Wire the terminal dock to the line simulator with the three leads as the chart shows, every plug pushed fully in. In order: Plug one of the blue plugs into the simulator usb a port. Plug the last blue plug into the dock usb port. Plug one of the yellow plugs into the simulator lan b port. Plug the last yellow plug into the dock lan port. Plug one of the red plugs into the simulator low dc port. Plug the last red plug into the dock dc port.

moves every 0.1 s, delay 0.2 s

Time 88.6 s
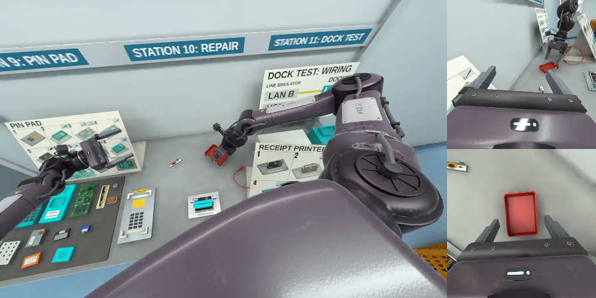C556 R496656353466591525560500580098e585555330 L405615339580507560556528422110e385570229

R496508502500500500494
R492517505
R491520505
R493518504
R496515502
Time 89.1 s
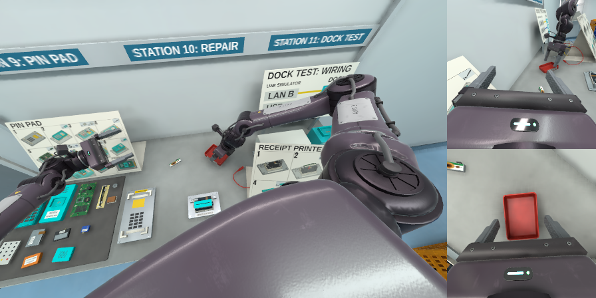C556 R493661355467591525560500580098e580558332 L405615339580507560556528422110e385570229

R498510500
R500505499
hold
hold
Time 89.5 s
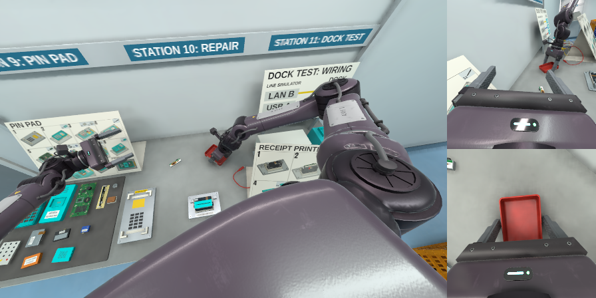C556 R491667356467591525560500580092e578560333 L405615339580507560556528422110e385570229

R501500500500501500481
hold
hold
hold
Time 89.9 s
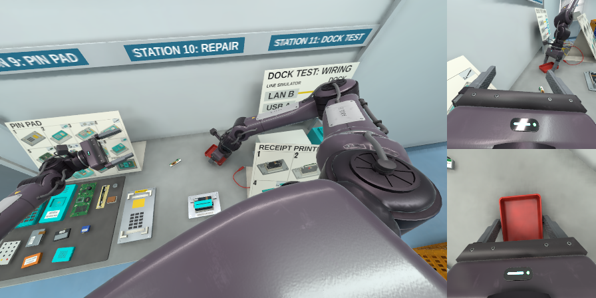C556 R491667356467591526561500579092e578560333 L405615339580507560556528422110e385570229

hold
hold
hold
hold
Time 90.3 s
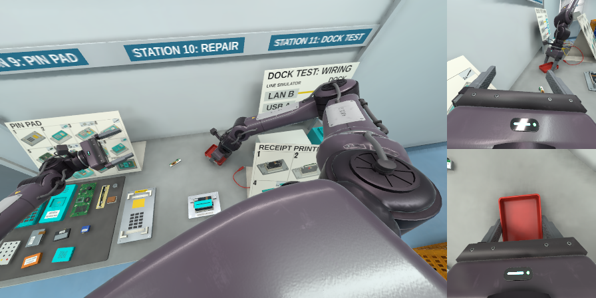C556 R492667356467591526561500579080e578560333 L405615339580507560556528422110e385570229

R498490499500502500500
R496480499500505500500
R491475499501512500500
R487477498501519500500
R484484498500523500500
R483492498500524500500
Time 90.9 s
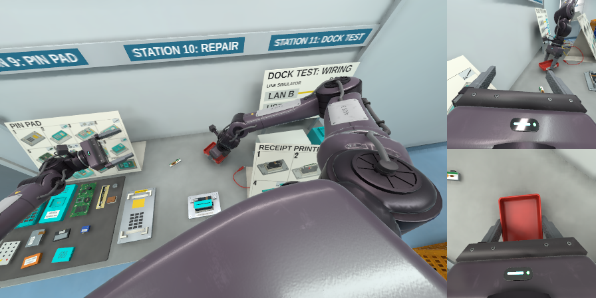C556 R489659356470591530571500570080e575559334 L405615339580507560556528422110e385570229

R485499498500523500500e462509508
R487504498500521500500
R490508498500517500500
R492511498500513500500
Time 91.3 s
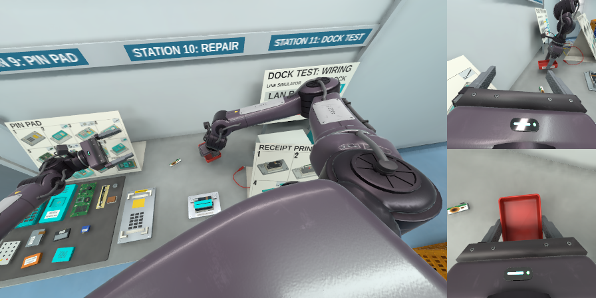C556 R482657356482591538591500541080e562562337 L405615339580507560556528422110e385570229

R496512499500508500500
R499511499500504500500
R500506499
hold
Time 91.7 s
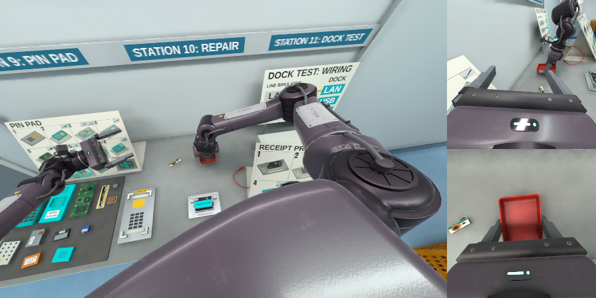C556 R479662355490591541597500525080e555567337 L405615339580507560556528422110e385570229

R501499499
hold
R501500500
R501503500
R501507499
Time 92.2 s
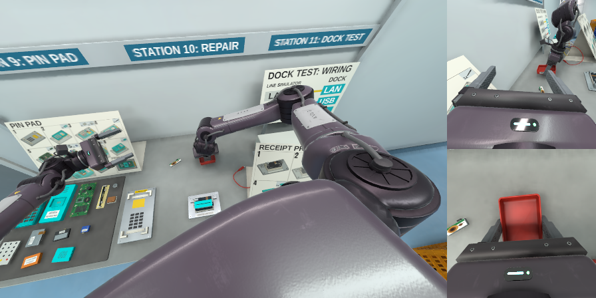C556 R479663355490591541597500525080e554567337 L405615339580507560556528422110e385570229

R501507499
R500505499
R500503499
R501502499
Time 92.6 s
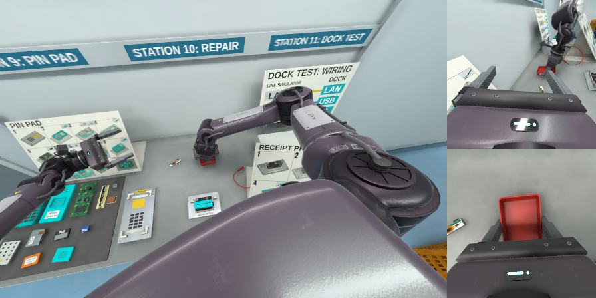C556 R479666355490591541597500525080e554569337 L405615339580507560556528422110e385570229

hold
hold
hold
R501499500500501500519
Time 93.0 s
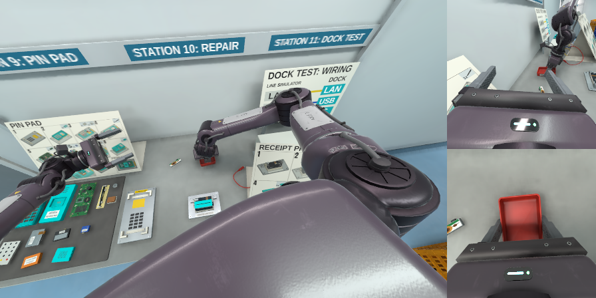C556 R479667355490591541597500525080e554569336 L405615339580507560556528422110e385570229

hold
R501499499
hold
hold
hold
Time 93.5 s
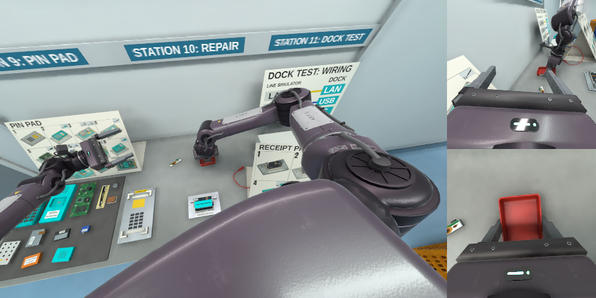C556 R479667355490591541597500524092e553569336 L405615339580507560556528422110e385570229

hold
hold
R502487497
R504473495500501500500
R509462492499506500500
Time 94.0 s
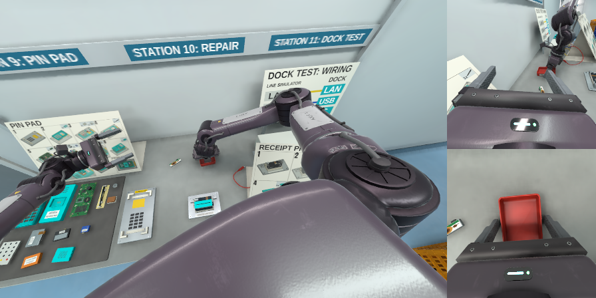C556 R479665355490591541597500524099e554568337 L405615339580507560556528422110e385570229

R517458489497512500500e504483504
R525466488496519500500e499477505
R533479487495525499460e499474506
R537490486494528499460e500473505
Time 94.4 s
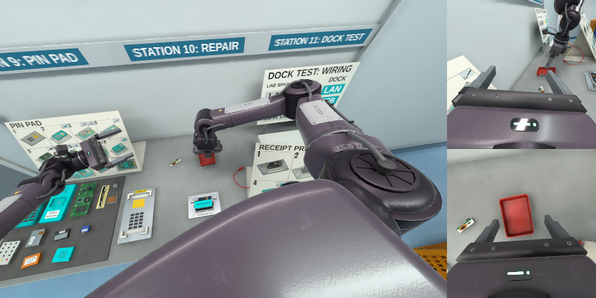C556 R486649351496592539600501507099e557561338 L405615339580507560556528422110e385570229

R537497486493528500460e504475503
R537502485493528501500e508479501
R537505483493528502500e513483499
R536509482493528504460e521493495
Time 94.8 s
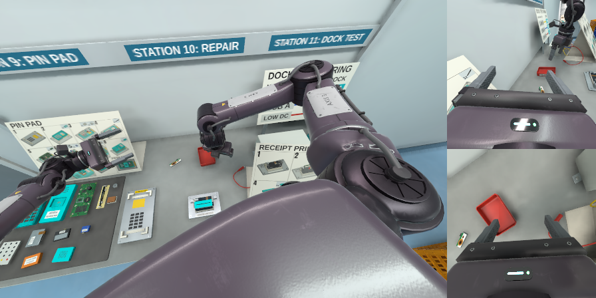C556 R502647345510595528594500465085e560550339 L405615339580507560556528422110e385570229

R534512483493527504460e527501494
R531514484494524504469
R527514487496521503500
R521513490498515502500
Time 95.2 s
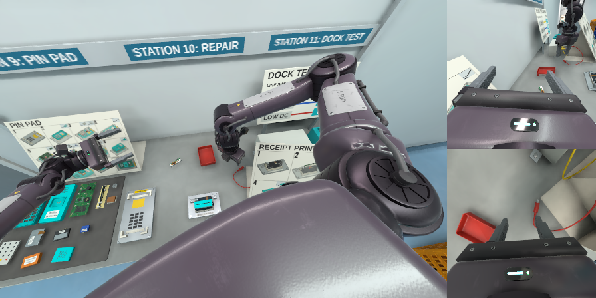C556 R516651338513598514572500431048e571549337 L405615339580507560556528422110e385570229

R514510493499510501500
R507505497
R502501499500501500500
hold
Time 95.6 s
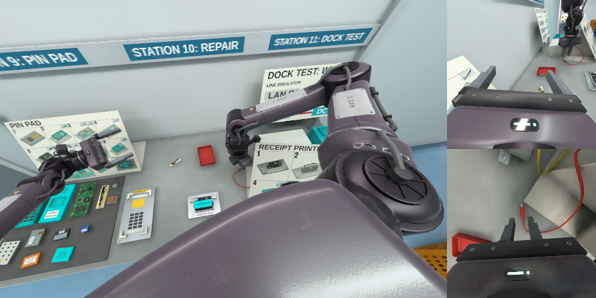C556 R522656336513599510560500420028e577551334 L405615339580507560556528422110e385570229

hold
R502509500
R504518501500499500500
R505521501
R503519501500499501500
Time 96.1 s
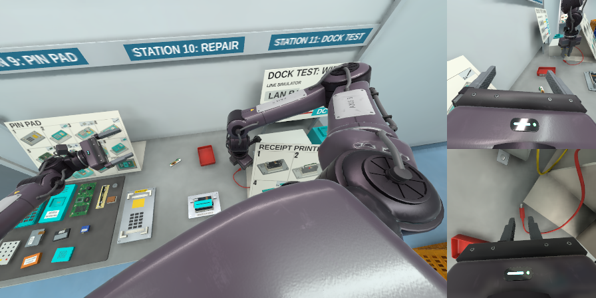C556 R523659336513599510560500420028e577553335 L405615339580507560556528422110e385570229

R502514500
R501510500
R501505499
hold
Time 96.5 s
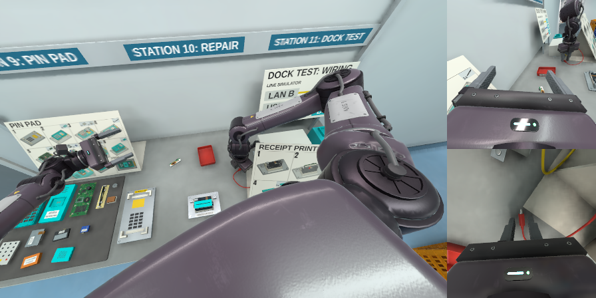C556 R524667336512599510561500421028e576556334 L405615339580507560556528422110e385570229

hold
R500500499500500500473
hold
hold
hold
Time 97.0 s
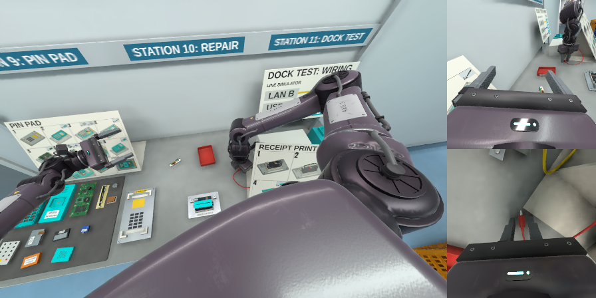C556 R524667336512599510561500421028e576556334 L405615339580507560556528422110e385570229

hold
hold
hold
hold
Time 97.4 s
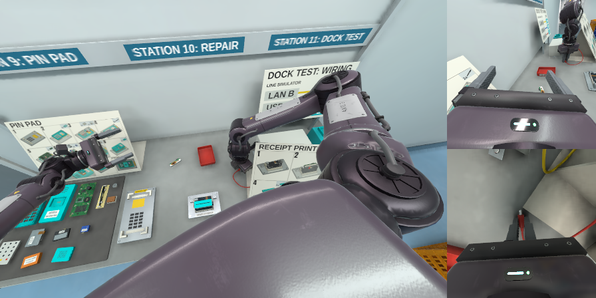C556 R524667336512599509561500421011e576556335 L405615339580507560556528422110e385570229

R500489503
R499476507501499499500
R502463513501497499500e506481499
R507455518500495500500
R519457521497491503500
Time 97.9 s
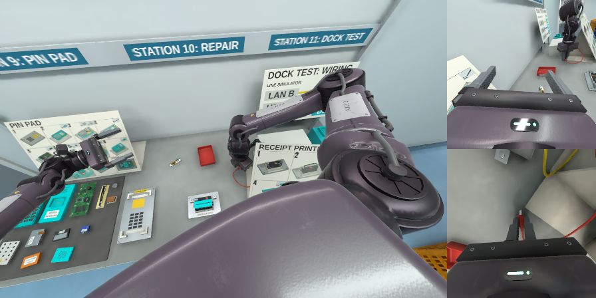C556 R524661338513599510562500422011e579551334 L405615339580507560556528422110e385570229

R531464521495487505500
R542474518495485506500
R548483514495484505500
R552489510496484503500
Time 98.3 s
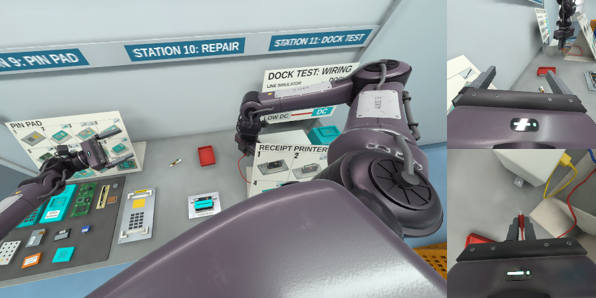C556 R533644348506600507574501432011e598546322 L405616339580507560556528422110e385571229

R554493505497484502500
R556496502498485502500
R557498499500486501500e521508462
R558499498501486499500e518508464
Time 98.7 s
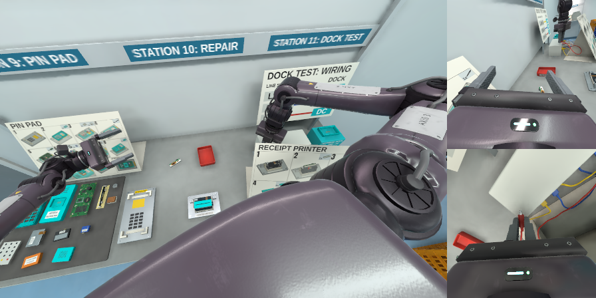C556 R556639352499600502588501452011e612547304 L405615339580507560556528422110e385571229

R557500498502487499500e514503468
R557501498503487499500e511498470
R557501498504487499500
R557501499504488499500
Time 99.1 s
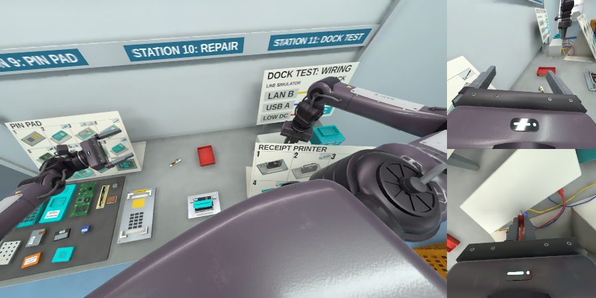C556 R582639352499600503595502470011e620549288 L404615339580507560556528422110e385570229

R557501499505488498500
R556501501506488498500e504498481
R556502501505489499500e502500485 Le501503501
R557503502505489499500e501498493
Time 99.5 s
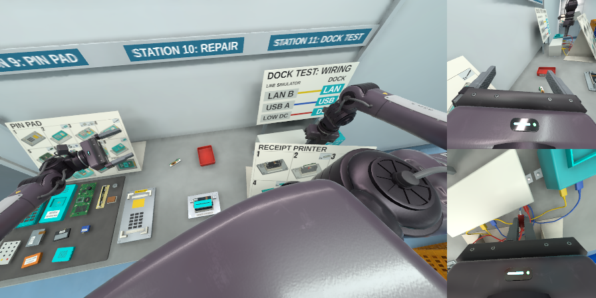C556 R607640353499600510599502489011e622547277 L404615339580507560556528422110e385571229

R556503503505489499500e501495501
R553504503503490499500e499498509
R547504505502491499500e498499517
R538504506501493499500e496500521
